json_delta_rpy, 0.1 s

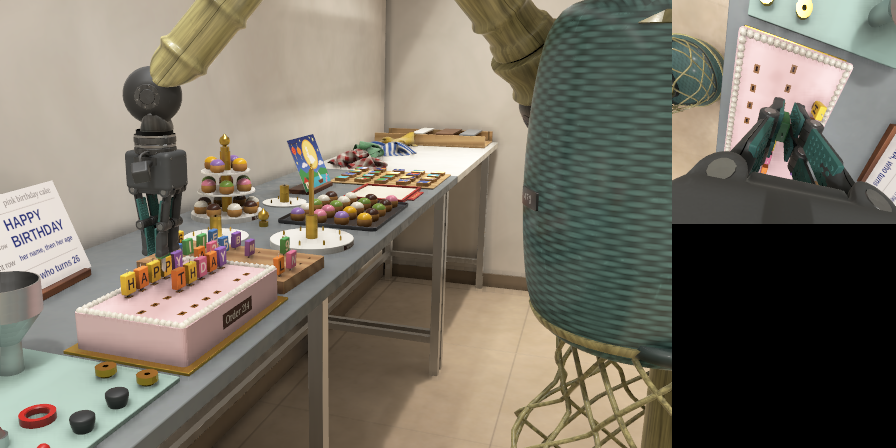R 763 -91 163, 1 0 -100, 91 -40 1, 11. Base. Camera 542 972 447, -5 -97 -23, -100 6 0

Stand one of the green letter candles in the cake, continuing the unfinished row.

{"arm": {"position": {"x": 0.1, "y": -0.3, "z": -8.2}, "grip": 0.00}}
